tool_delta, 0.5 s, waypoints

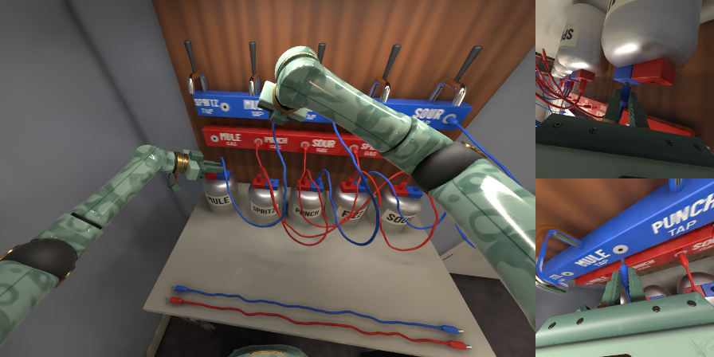R 23 225 492, -15 65 74, 93 34 -11, 15. L -170 416 487, 74 51 44, -51 0 86, 15. Base. Camera 615, 0 69 72, 100 0 0

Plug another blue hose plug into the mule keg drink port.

R516500515500500500486 L501500501500500500485 B500500500
